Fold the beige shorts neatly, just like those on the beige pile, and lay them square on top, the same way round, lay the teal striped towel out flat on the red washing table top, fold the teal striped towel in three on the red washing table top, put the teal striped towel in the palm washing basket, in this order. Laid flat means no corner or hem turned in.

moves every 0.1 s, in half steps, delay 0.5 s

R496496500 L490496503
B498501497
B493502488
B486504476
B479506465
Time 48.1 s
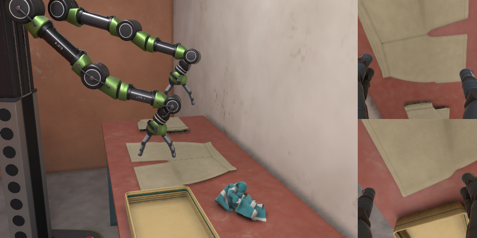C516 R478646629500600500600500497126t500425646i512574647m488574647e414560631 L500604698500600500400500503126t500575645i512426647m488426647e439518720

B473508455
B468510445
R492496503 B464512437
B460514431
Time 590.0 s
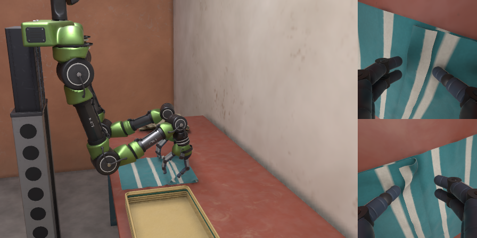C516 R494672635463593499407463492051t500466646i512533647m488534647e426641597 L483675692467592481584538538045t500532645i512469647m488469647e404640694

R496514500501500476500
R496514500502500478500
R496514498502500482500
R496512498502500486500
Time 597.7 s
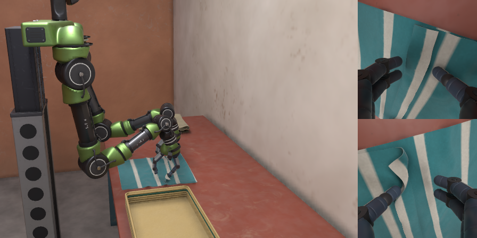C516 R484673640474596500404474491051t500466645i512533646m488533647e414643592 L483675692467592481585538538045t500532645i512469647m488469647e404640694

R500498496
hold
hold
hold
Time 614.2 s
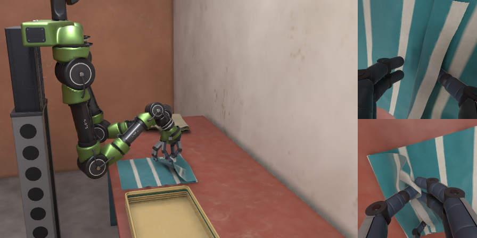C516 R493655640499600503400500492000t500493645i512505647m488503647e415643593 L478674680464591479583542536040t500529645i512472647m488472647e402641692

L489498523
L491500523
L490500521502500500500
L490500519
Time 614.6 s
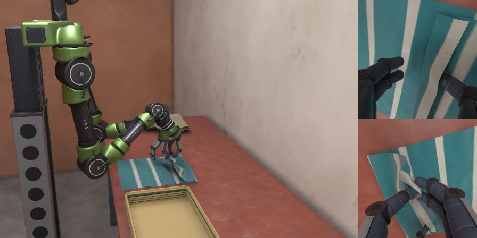C516 R493655640499600503400500492000t500493645i512505647m488503647e415643593 L476674684464591480583541537040t500529645i512472647m488472647e399641693

L492498517
L492498517
L494498517
L494500515
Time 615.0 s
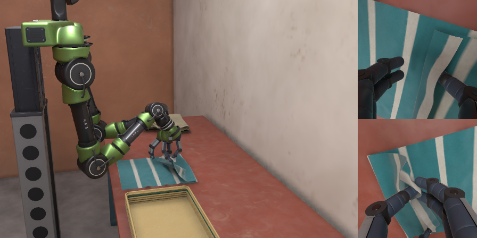C516 R493655640499600503400500492000t500493645i512505647m488503647e415643593 L474674689464591481583541537040t500529645i512472647m488472647e397642694

L495500513
L495498511
hold
hold
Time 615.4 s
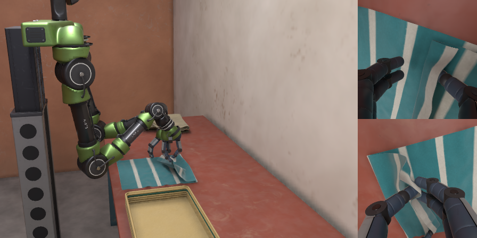C516 R493655640499600503400500492000t500493645i512505647m488503647e415643593 L473674692464591482583541538040t500529645i512472647m488472647e396642694

hold
L502500500t500497500i500503500m500502500
L504500502498500502500t500495499i500504499m500504499
L506500503t500497500i500504500m500504500
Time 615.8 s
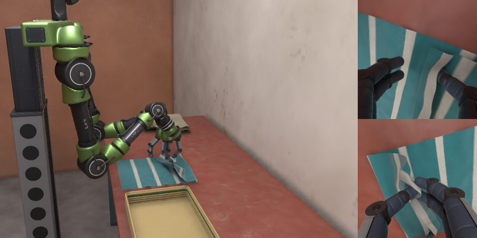C516 R493655640499600503400500492000t500493645i512505647m488503647e415643593 L472674694464591482583541538040t500529645i512472647m488472647e395642694

L506498503t500495500i500506500m500505500
L506498503500500502500m500505500
L506498503t500496500i500505500m500505500
L508498503498500502500t500495500i500506500m500505500
L508498503i500506500m500505500
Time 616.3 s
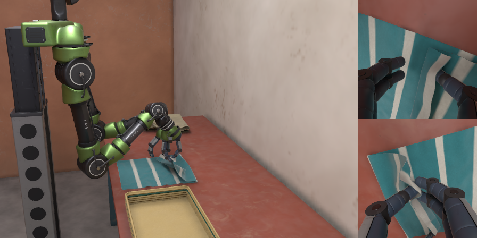C516 R493655640499600503400500492000t500493645i512505647m488503647e415643593 L473674694463591481583541537035t500526645i512474647m488475647e396642694

L506498503498500502500t500496500i500506500m500505500
L504500504t500496500i500506500m500505500
L504500502t500496500m500505500
L504500502t500496500i500505500m500505500
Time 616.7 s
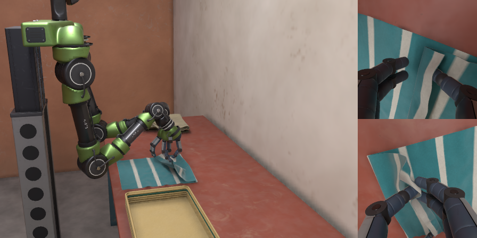C516 R493655640499600503400500492000t500493645i512505647m488503647e415643593 L474674695462590481582543537025t500522645i512480647m488480647e398642695

L504500502t500496500m500504500
L502502502t500496500m500503500
Lt500495498i500505498m500504498
L500500500t500491496i500509497m500508497
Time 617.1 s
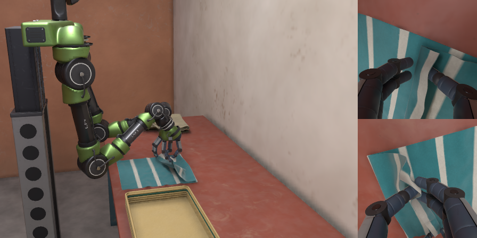C516 R493655640499600503400500492000t500493645i512505647m488503647e415643593 L476674696461590480582544537013t500517645i512487647m488486647e401641695

Lt500499500i500501500m500501500
Lt500496499i500503499m500504499
Lt500489495i500508496m500508496
Lt500481489i500515492m500515492
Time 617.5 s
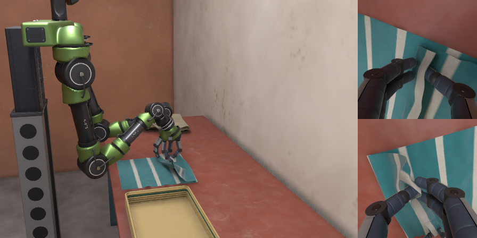C516 R493655640499600503400500492000t500493645i512505647m488503647e415643593 L476674696461590480582544537005t500513645i512490647m488490647e401641695

Lt500482490i500515492m500515493
hold
hold
Lm500513494
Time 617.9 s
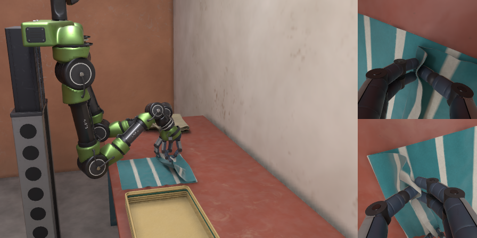C516 R493655640499600503400500492000t500493645i512505647m488503647e415643593 L477674696461590480582544537000t500508644i512494646m488493645e401641695

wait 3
R500498500 L498494500502500498500
R502496498 L498488500504500496500
R506494497 L498480500503500492500
R506494497 L498476500505500489500
R508494497 L498474500505500487500
R508494497 L498472500507500487500
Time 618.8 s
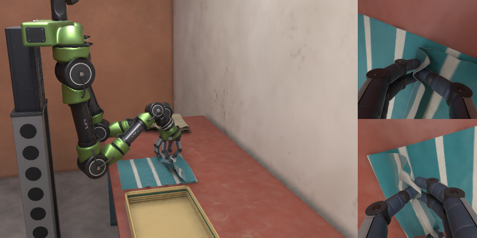C516 R493655640499600503400500492000t500493645i512505647m488503647e415643593 L477674696461590480582544537000t500506642i512496645m488495644e401641695

R509492495 L500470500506500485500
R509492495 L500466502506500485500
R510492497 L502466502506500485500
R512492497 L504466504506500483500
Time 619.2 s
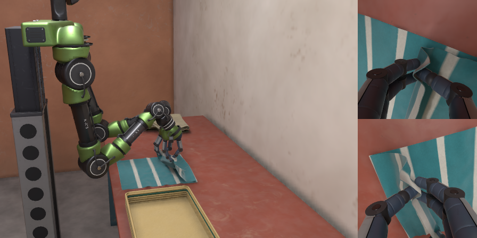C516 R494655640499600503400500491000t500493645i512505647m488503647e416643594 L477672696465592482584540538000t500506642i512496645m488495644e400641695

R512492497 L507466505508500483500
R511492495 L509464507508500483500
R509492495 L513464507506500483500
R510492497 L515466508506500483500
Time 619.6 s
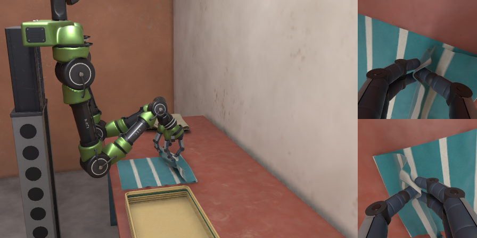C516 R496654639499600503400500492000t500493645i512505647m488503647e418643595 L477666697473595486587530539000t500506642i512496645m488495644e397642694

R510492497 L515468508506498485500
R510492497 L515470510506498485500
R509492495 L515472510504500485500
R507494495 L513476511505500487500
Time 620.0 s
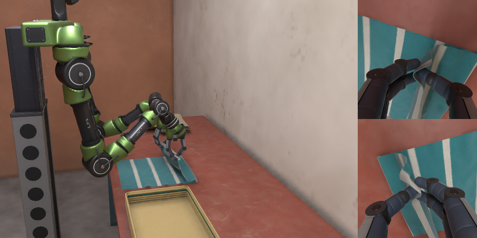C516 R498652639499600503400499491000t500493645i512505647m488503647e420642596 L479660698483598490589519540000t500506642i512496645m488495644e396642694

R507494495 L513478509505500489500
R506496495 L509484509505500491500
L505490506
hold
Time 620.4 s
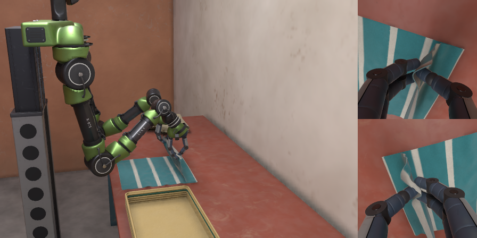C516 R500651638499600504400499491000t500494645i512504647m488503647e422642597 L482654699494600494591508542000t500506642i512496645m488495644e396642694

hold
L498498504500498500500
hold
hold
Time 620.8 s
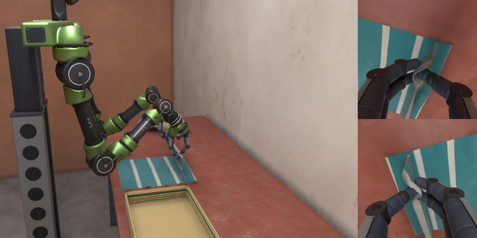C516 R502650638499600504400500491000t500494645i512504647m488503647e423642597 L485651701500600496591502541000t500506642i512496645m488495645e397642694

L496500502
hold
R502498496 L498498502
R510492497 L506492503
R520484500 L519486506
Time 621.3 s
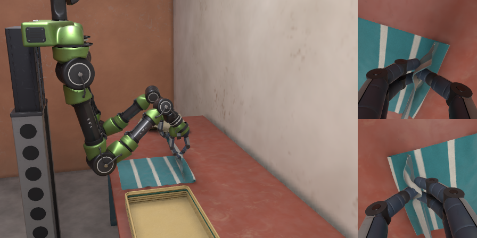C516 R502650638499600504400500491000t500494645i512504647m488503647e423642597 L486650701501600497591500542000t500506642i512496645m488495645e397642694

R531478505 L529478509
R539476508 L539476510
R547476509 L546476513
R553478510 L554478514
R562480513 L560480517
R568484514 L567484521
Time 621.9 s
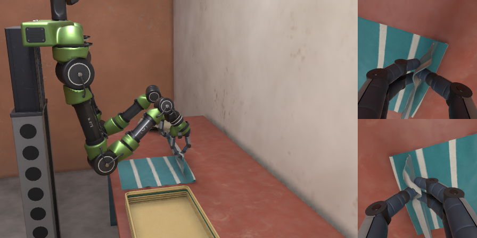C516 R504649638499600504400500491000t500494645i512504647m488503647e425641598 L487649701501600497591500542000t500506642i512496645m488495645e399641694

R572488516 L571488522
R574492516 L573492522
R574500516498502502500 L573500522498500502500
R574506516498500504500m500482490 L573506522498500504500
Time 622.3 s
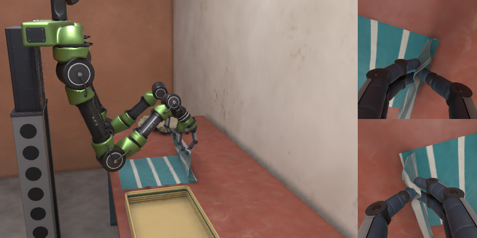C516 R512645640499600504400499491000t500494645i512504647m488503646e433639602 L495645703501600497591501542000t500506642i512496645m488495645e408639695

R572514516499500506500 L571514522498500504500
R570520516501500506500 L569520520498500504500
R566526513501500506500 L563526519497500506500
R560528511501500506500 L558528518497500506500
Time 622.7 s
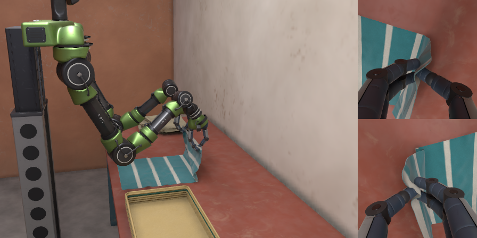C516 R526643644499600503400499491000t500494645i512504647m488503646e446632608 L510643706500600497591501542000t500506642i512496645m488495645e422633697

R551528510498500504500 L550528516496500504500
R543528509498500504500 L544528515498500504500
R535528506498500504500 L536526512498500504500
R529524505 L527524511
